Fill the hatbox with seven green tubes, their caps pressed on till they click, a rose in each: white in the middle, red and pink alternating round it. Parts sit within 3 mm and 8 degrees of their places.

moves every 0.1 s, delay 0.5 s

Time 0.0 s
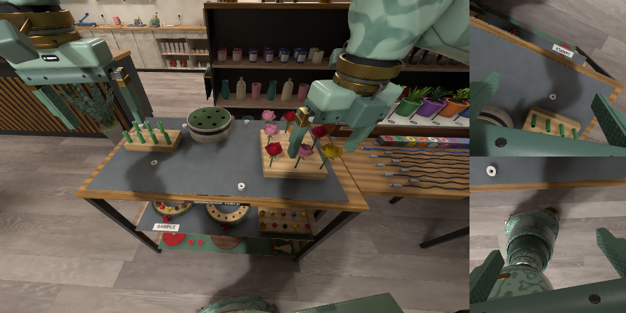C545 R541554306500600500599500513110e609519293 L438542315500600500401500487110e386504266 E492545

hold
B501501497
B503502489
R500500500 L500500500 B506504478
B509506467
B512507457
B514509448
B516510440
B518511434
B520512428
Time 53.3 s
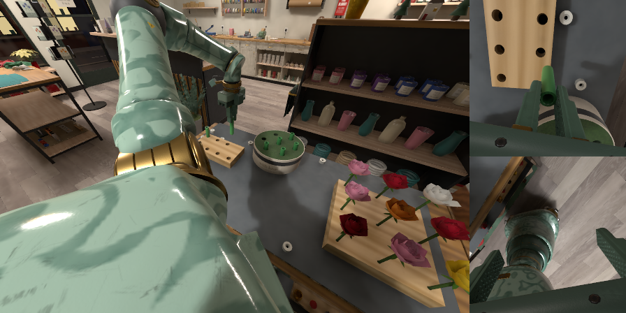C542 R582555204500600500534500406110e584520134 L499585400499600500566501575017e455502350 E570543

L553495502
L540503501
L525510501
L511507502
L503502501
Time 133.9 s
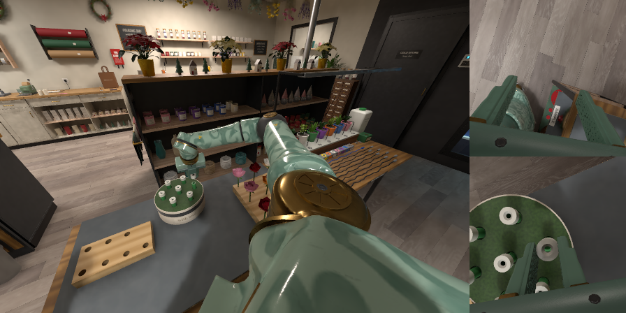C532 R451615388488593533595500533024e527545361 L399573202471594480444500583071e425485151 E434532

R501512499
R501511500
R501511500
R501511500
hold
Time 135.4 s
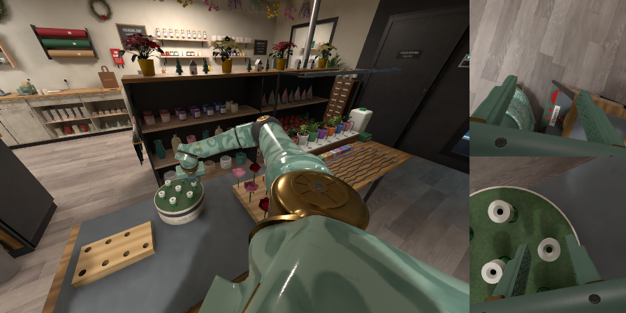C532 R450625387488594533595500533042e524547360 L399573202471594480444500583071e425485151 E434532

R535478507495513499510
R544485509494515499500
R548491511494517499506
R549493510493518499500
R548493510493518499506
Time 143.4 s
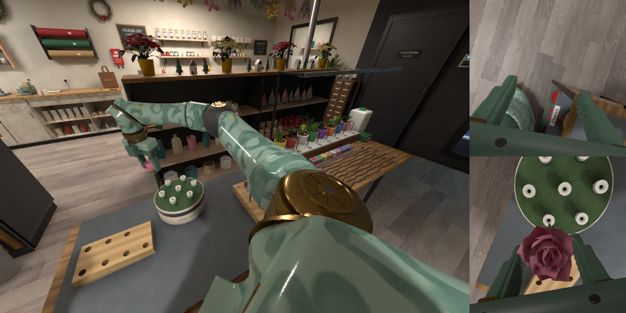C532 R420590370504600509593500464052e489536352 L399573202471594480444500583071e426485151 E434532

R500532500
R500534500
R500532500
R500525499
R501516500501500501500
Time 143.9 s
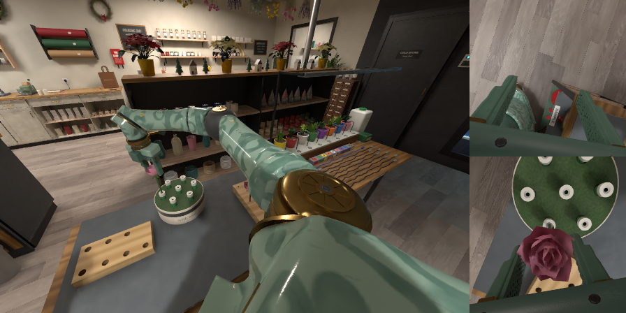C532 R421597371504599510593500464052e490539353 L399573202471594480444500583071e426485151 E434532

R501508500
hold
hold
hold
R500500500500500500513
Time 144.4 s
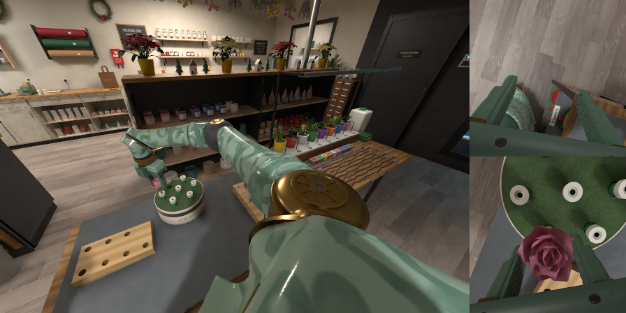C532 R420614370504599510593500464052e488548352 L399573202471594480444500583071e426485151 E434532

hold
hold
hold
R501497499
R501486500
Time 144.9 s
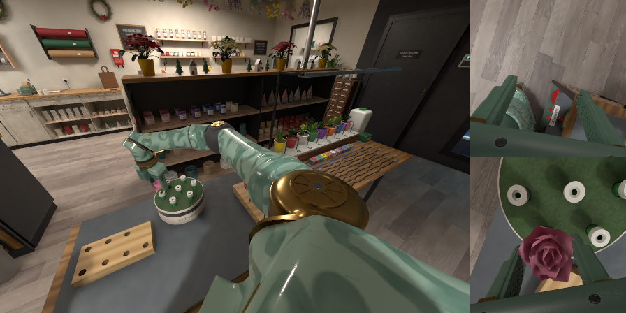C532 R420616371503599510593501464052e489549353 L399573202471594480444500583071e426485151 E434532

R502474500
R507464502499503500500
R516461506499506500500
R531476512500512500500
R544494517500517499503
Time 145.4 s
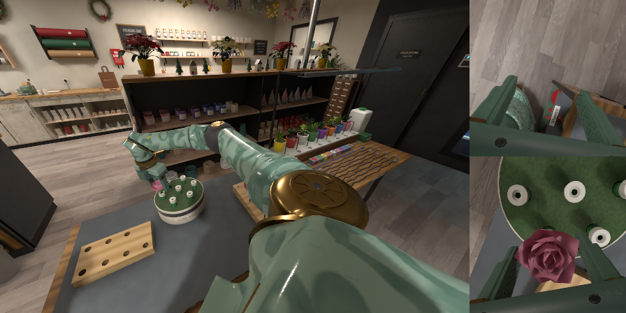C532 R420616370503599510593501464065e489549353 L399573202471594480444500583071e426485151 E434532

R549503519499519499500
R549503519499519500500
R549503519500519500500
R549503519500518500500
R549504519500518500500
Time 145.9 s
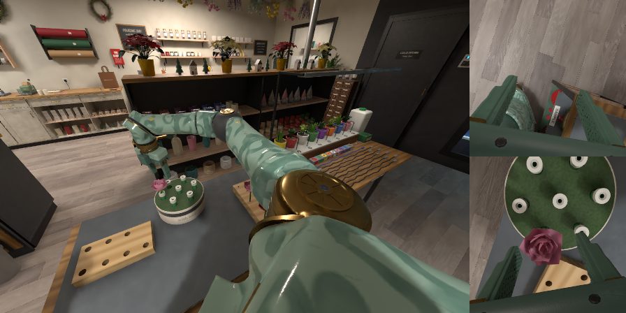C532 R428600373504599510589501455065e497541356 L399573202471594480444500583071e426485151 E434532

R549504519500519499503
R549503519499519499500
R548503518499519500500
R548503518500519500500
R549503518500519499500
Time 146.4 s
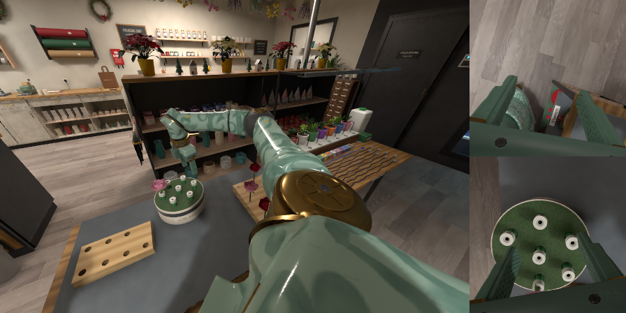C532 R451602383506599508571501429068e520542361 L399573202471594480444500583071e426485151 E434532

R549503519500519499500
R548503519500519500500
R548503518500518500500
R548503518500518500503
R548503518500519500500
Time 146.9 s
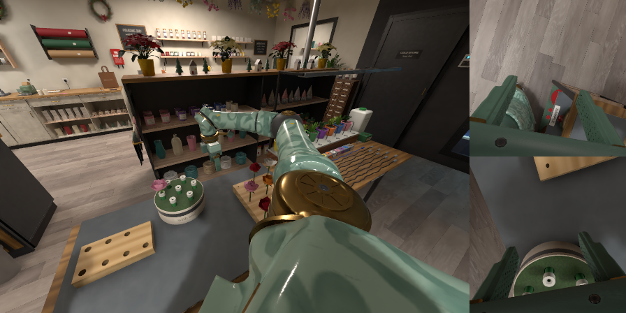C532 R480604394509600504539500408071e539544359 L399573202471594480444500583071e426485151 E434532

R545503517500518499500
R537502514500514499500
R526501510500510500500
R514501505
hold
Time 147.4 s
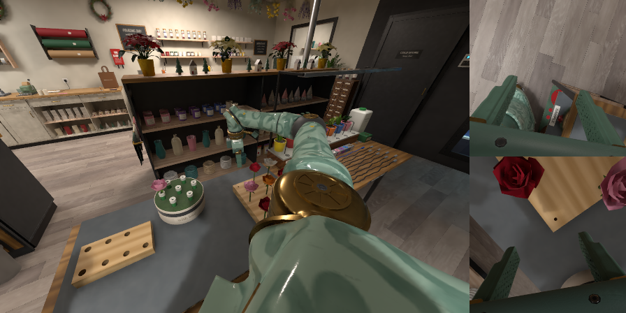C532 R506605404509600500504500400071e553544355 L399573202471594480444500583071e425485151 E434532

hold
R500499500
hold
hold
R500500500500501500500
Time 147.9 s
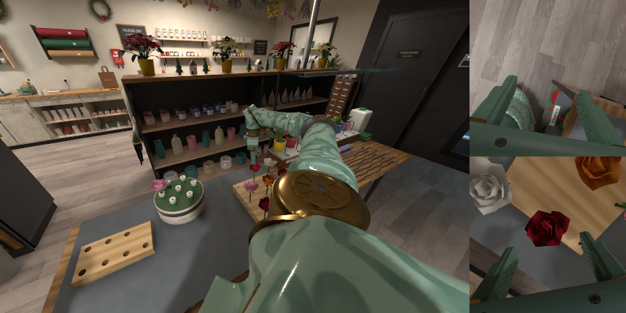C532 R523607411509600498481499402074e558544352 L399573202471594480444500583071e425485151 E434532

hold
hold
hold
hold
R499499499
hold
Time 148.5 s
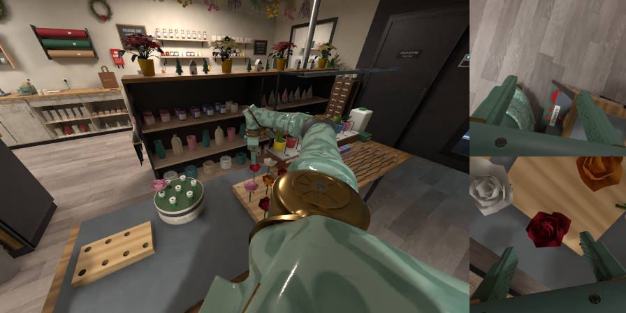C532 R523607411510600498481500402074e558544353 L399573202471594480444500583071e425485151 E434532

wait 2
R501510500
R502521500
R503527500
R503528500
R503526499501500500500
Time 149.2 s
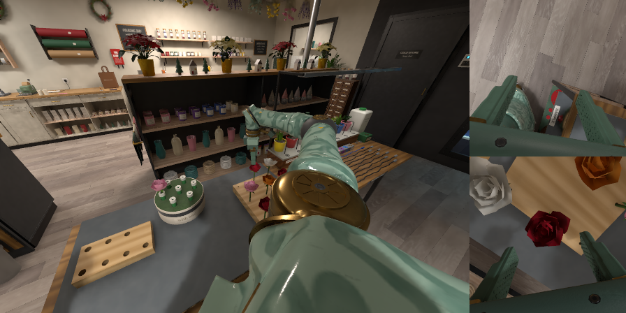C532 R523607411510600498481500402074e558544353 L399573202471594480444500583071e426485151 E434532

R503522499
R502512500
R501503500
hold
R500500499500500500497
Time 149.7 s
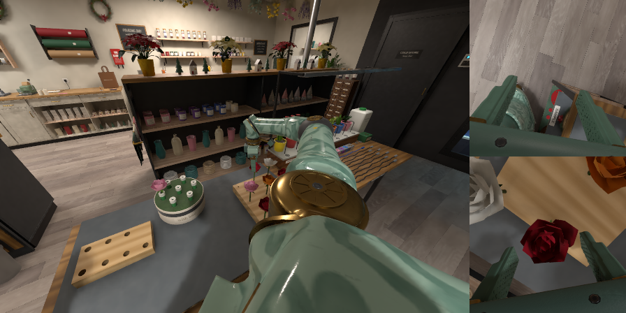C532 R524619411510600497481499402074e556545353 L399573202471594480444500583071e425485151 E434532

hold
R500499500500500500497
R500499500
R500499500500500500497
hold
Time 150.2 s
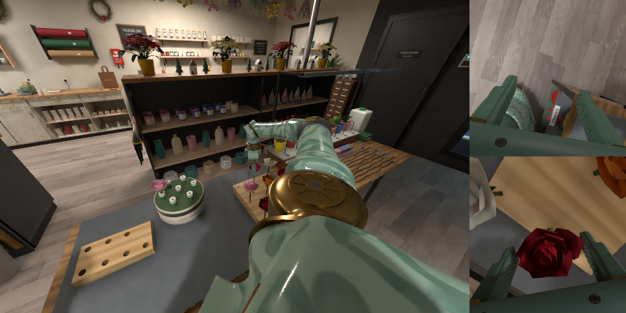C532 R525623411510600498481500402072e556546354 L399573202471594480444500583071e425485151 E434532

R500500500500500500497
hold
R501500499500500500497
hold
hold
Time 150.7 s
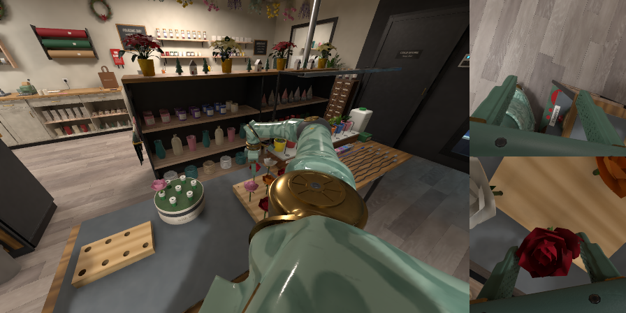C532 R524623411510600498481500402065e556546354 L399573202471594480444500583071e425485151 E434532

R500499500
R500497500500500500497
R500486500500500500496
R499473499500500500509
R496459497500501500497
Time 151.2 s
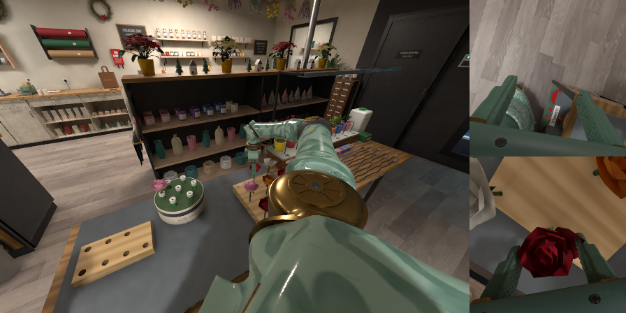C532 R525624411510600498481500402060e556546354 L399573202471594480444500583071e425485151 E434532

R491453494500503500500
R476464486499510500500
R460479477499516499496
R451487473499519499509
R450489472500519500497
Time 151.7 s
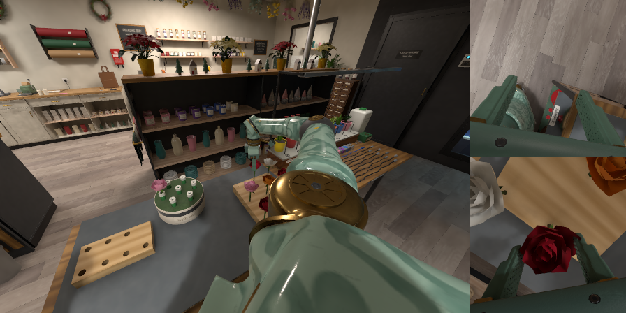C532 R524615411510600498481500402057e557545353 L399573202471594480444500583071e425485151 E434532

R451490472500519500496
R452490473500519500509
R451490473499519500497
R450490472499519500500e472497509
R450490472500519500500e471495508
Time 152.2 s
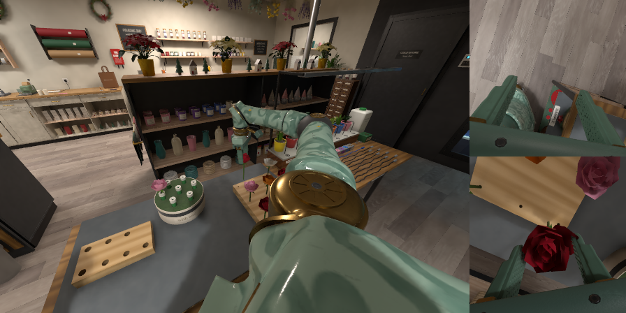C532 R507601401509599496458500409054e556543354 L399573202471594480444500583071e426485151 E434532

R451490472500520501500e468495507
R452490472500520500500
R451490473500519500500
R451490473500519500500
R451490472500519501500
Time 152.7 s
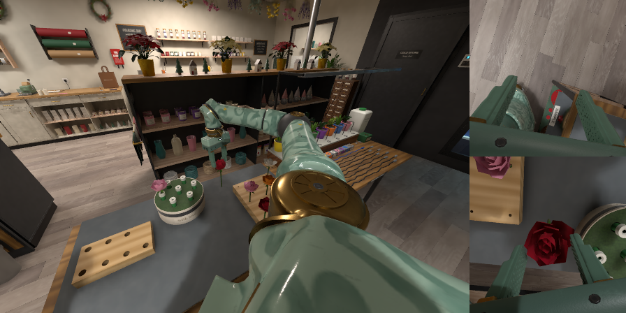C532 R480596386508599493429500430052e543544358 L398573202471594480444500583071e425485151 E434532

R452490473500519501500
R455492474500518500500
R466500481500514500500
R479508489500509501500
R492508495
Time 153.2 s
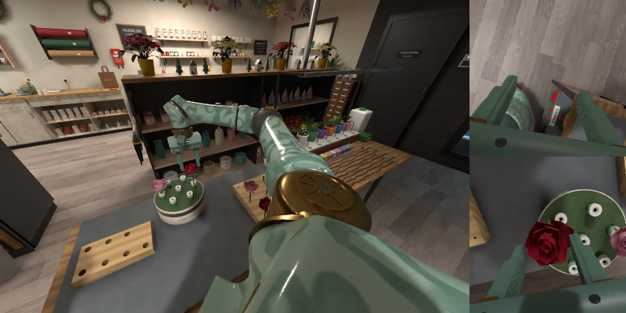C532 R453591371505599491408501460051e523542361 L399573202471594480444500583071e426485151 E434532

hold
hold
R500499500
R500500500
R501502501503500502500
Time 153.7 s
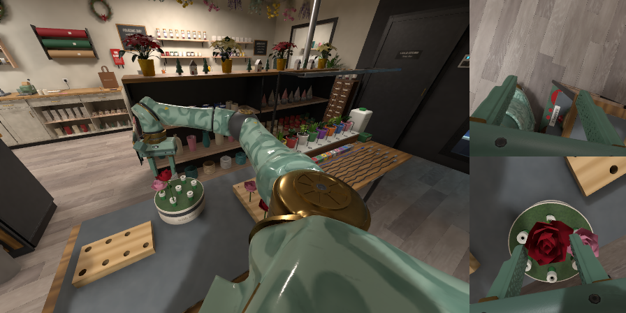C532 R435591361502600490401500484051e506542359 L399573202471594480444500583071e426485151 E434532

R502505502506500504500
R502509502505500504500
R501513501503500503500
R500517500
R500520500
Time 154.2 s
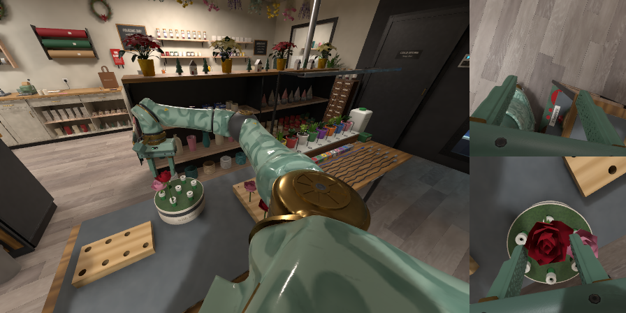C532 R435591361501600491401500484051e506543359 L399573202471594480444500583071e426485151 E434532

R501526500
R501532500
R501539501
R500539501500500499500
R500534500
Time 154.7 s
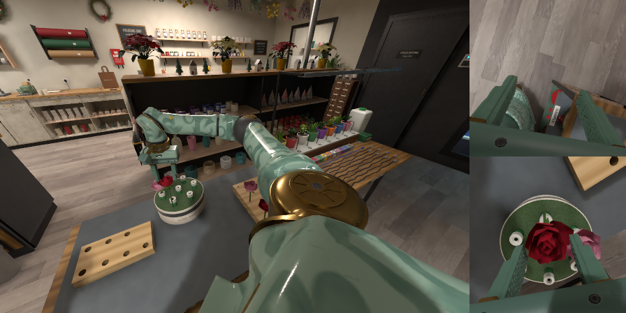C532 R435598361496600497401496484051e509546359 L399573202471594480444500583071e425485151 E434532

R501526499
R502516499
hold
R501507499500500499496
R501505499500500499509
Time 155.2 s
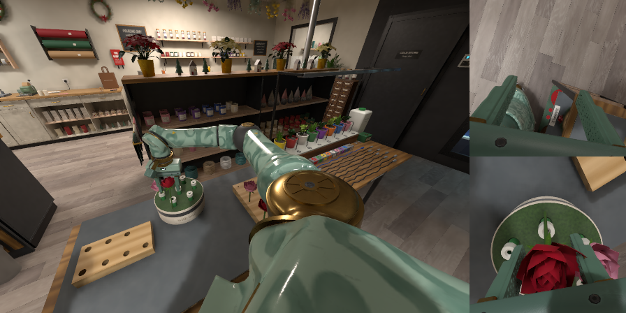C532 R435612362496600497401495484053e509552359 L399573202471594480444500583071e425485152 E434532

hold
hold
R500503500
R500503500501500500509
hold
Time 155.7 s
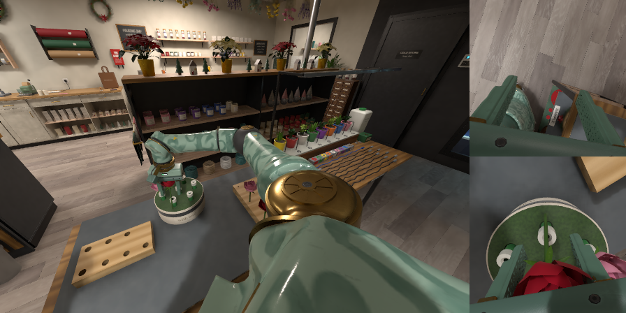C532 R435616362496600497401495484052e509554359 L399573202471594480444500583071e425485151 E434532

R500502500500500500509
hold
R500502500500500500509
hold
R500500500500500500509
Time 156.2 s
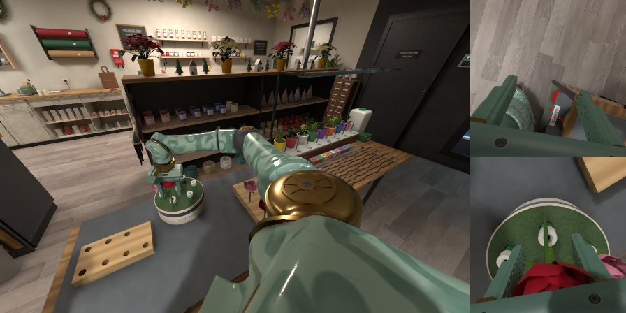C532 R435617362496600497401496484055e509555359 L399573202471594480444500583071e425485151 E434532

hold
hold
hold
R500501500500500500509
R500501500500500500510
R500501500500500500508
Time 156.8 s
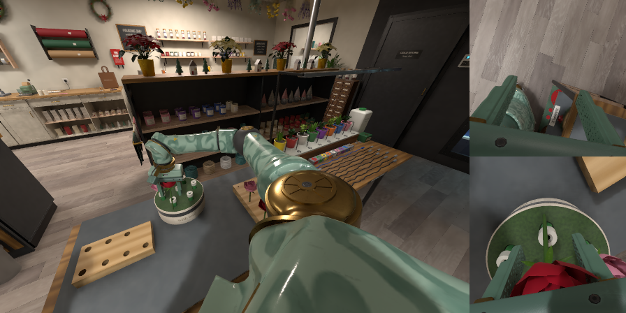C532 R435617362496600497401495484057e509555359 L399573202471594480444500583071e425485151 E434532

R501498500
R501489500
R501476499501499500500
R505464498501497500500
R514461498500495499500
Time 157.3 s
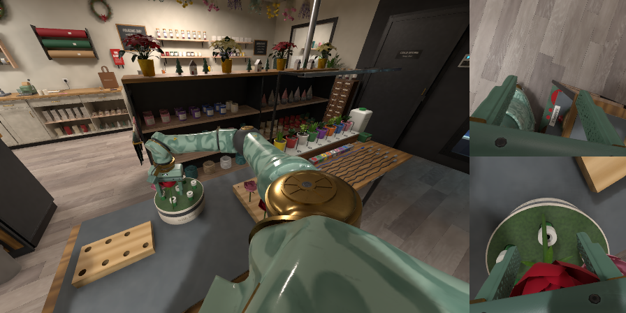C532 R435617362496600497401495484066e509555359 L399573202471594480444500583071e425485151 E434532

R528476497499490498500
R539493496499486498500
R544501495500484498500
R545503495500483498503
R545503495499483498500
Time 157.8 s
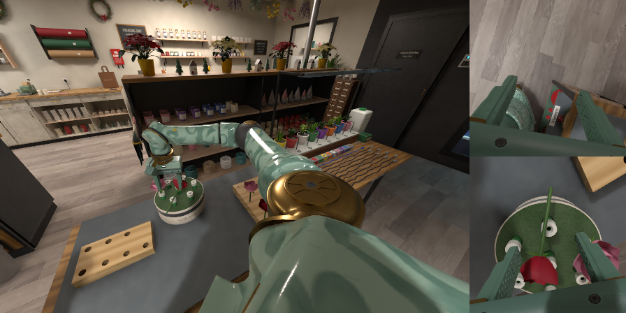C532 R437605361496600498402496481065e511551359 L399573202471594480444500583071e426485151 E434532

R545503494499483498500
R545503495499483498500
R545504495499483498500
R545504495499483498500
R545503495499483498500
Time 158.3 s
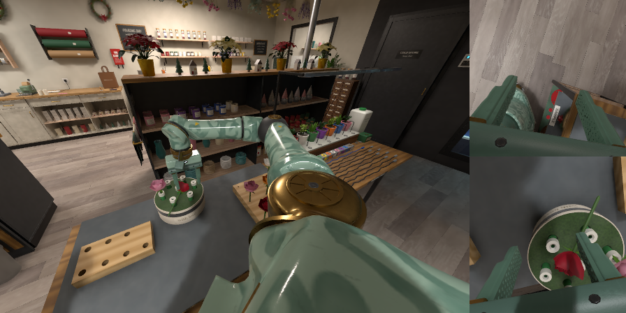C532 R458602359500600497410499456068e528547361 L399573202471594480444500583071e425485151 E434532

R545502495499484498503
R544503495499484498500
R544503495499483498500e536494479
R544503495499483499500
R544502495499484499500
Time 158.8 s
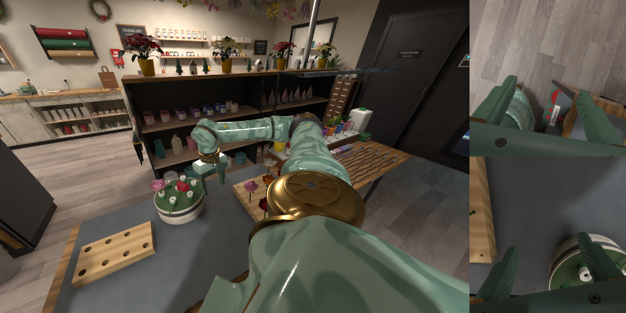C532 R482604356504600497429501430068e550544356 L399573202471594480444500583071e425485151 E434532

R545502495499484498500
R543502495499484499503
R540503495499485499500e527490469
R533502497499488499500
R523501498499491499500
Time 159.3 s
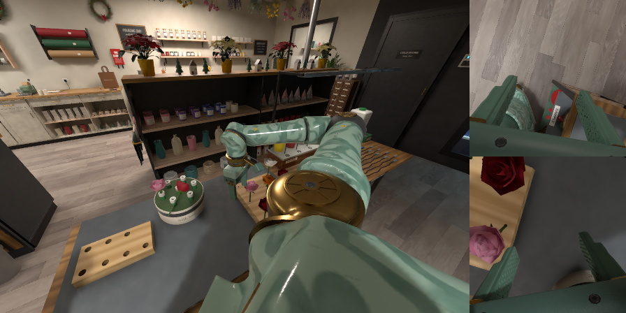C532 R506605354507600497454501411071e570540345 L399573202471594480444500583071e425485151 E434532

R511500499
hold
hold
R501511500
R503522499
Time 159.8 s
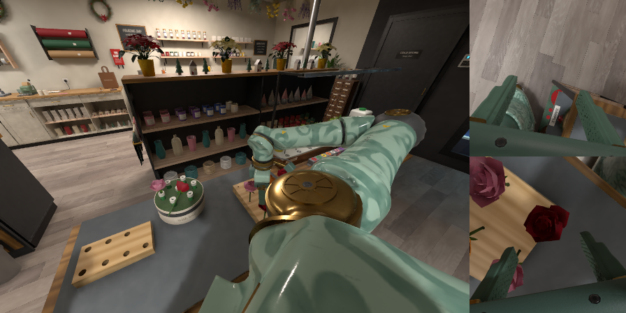C532 R525607352509600498477500403074e585534329 L399573202471594480444500583071e425485151 E434532

R504527499
R504528499e498509504
R503526499e497510505
R503522499e498508504
R502513499501500500500
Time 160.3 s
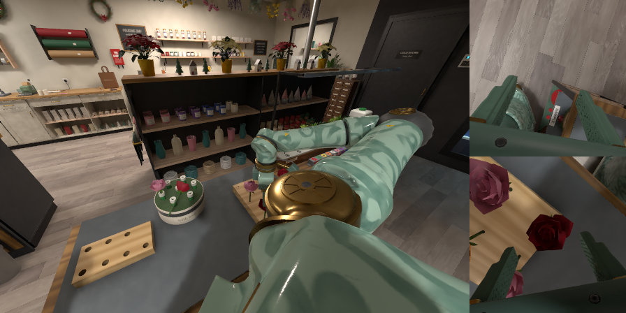C532 R528609351510599498481500402074e587533327 L399573202471594480444500583071e425485151 E434532

hold
hold
R500499500500500500497
R500499500500500500496
hold
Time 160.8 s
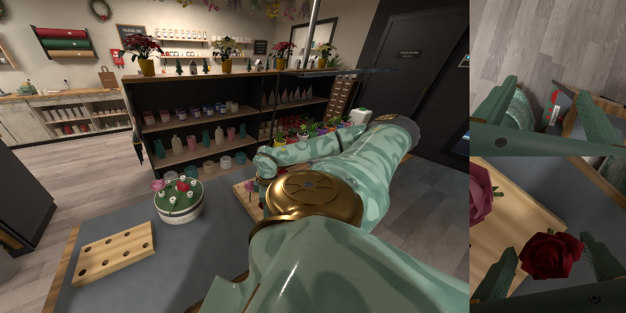C532 R530624351510599498481500402074e585537330 L399573202471594480444500583071e425485151 E434532

R500500499500500500497
hold
R500500500500500500497
hold
R500499500500500500497
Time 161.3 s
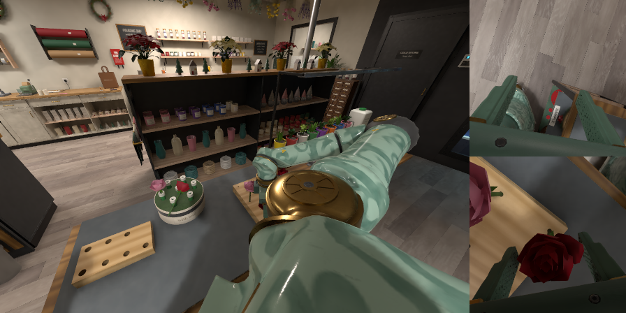C532 R530624351510599498481500402070e585537330 L399573202471594480444500583071e425485151 E434532

hold
R501500500500500500497
R501500500
hold
hold
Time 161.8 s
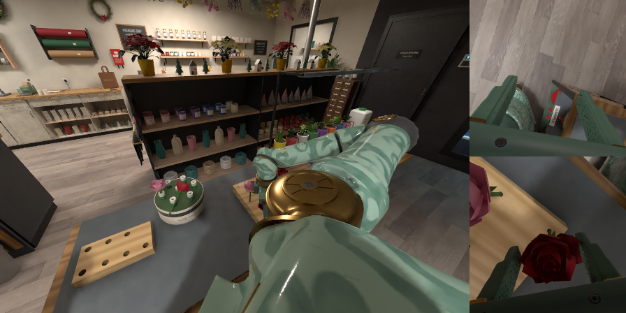C532 R530624351510599498481500402061e585537330 L399573202471594480444500583071e425485151 E434532

hold
R500498500500500500497
R500488500500500500496
R499475500500500500509
R498461500500499500497
R494454501500497500500e504490492
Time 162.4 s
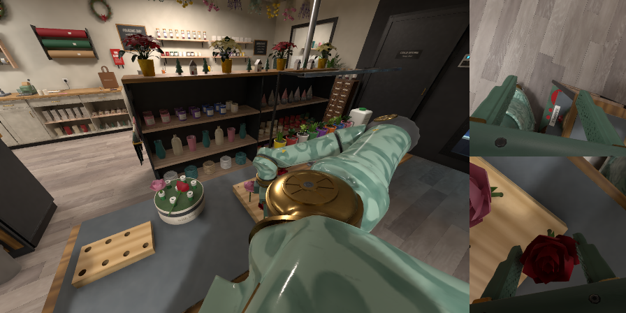C532 R530624351510599498481500402059e585537330 L399573202471594480444500583071e425485151 E434532

R479464506499491500500
R464478512499485500500
R456488516500483500500
R454492516500482500500
R455492515500481500500e464512534
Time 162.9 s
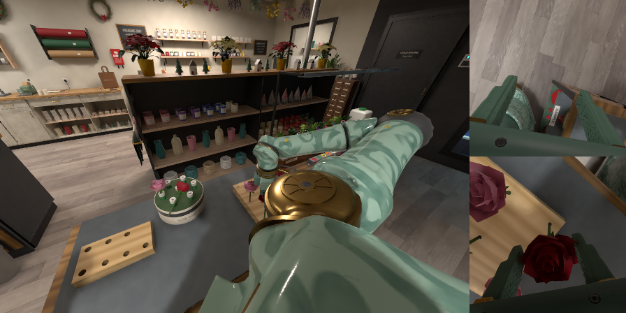C532 R529611351510599499482501402056e587533327 L399573202471594480444500583071e425485151 E434532

R456492515500481500500e465516530
R456492515500482501500
R456493515500482501500
R455493515500482500500
R455493515501481500500
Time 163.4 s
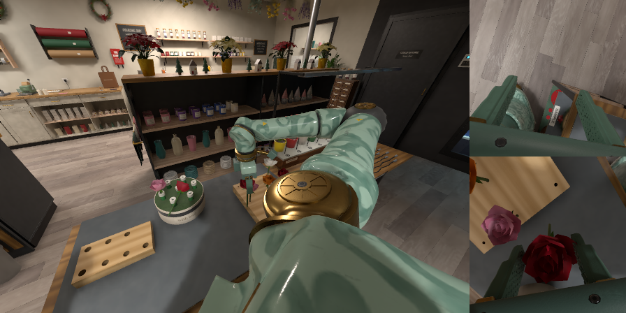C532 R512602357510599501507500400054e575533340 L399573202471594480444500583071e426485151 E434532

R456492515501481501500
R457492515500482501500
R456492515500482500500
R456492515501482500500
R456493515501481500500
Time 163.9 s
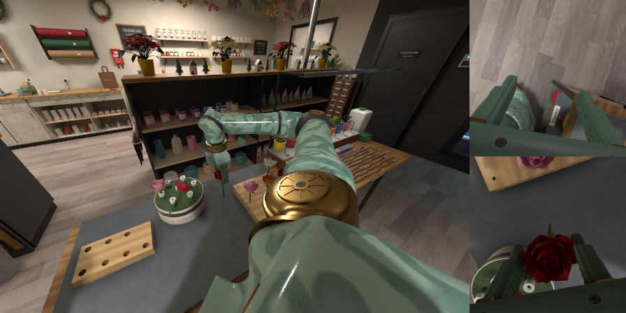C532 R488598366509599503540499408054e554542354 L399573202471594480444500583071e425485151 E434532

R456493515501481501500
R456492515501482501500
R456491515501482501500
R456492515501481501500
R456492516501481501500e453486490
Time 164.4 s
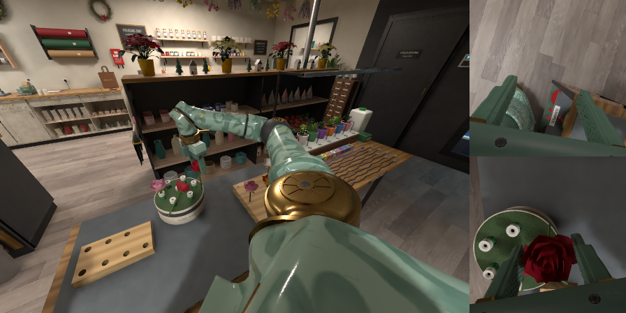C532 R461594375507600507571499430054e530549360 L399573202471594480444500583071e426485151 E434532

R457492516501482500500e452483485
R460493515501483501500e454488481
R471501511501488501500
R483509507501493501500
R493508505
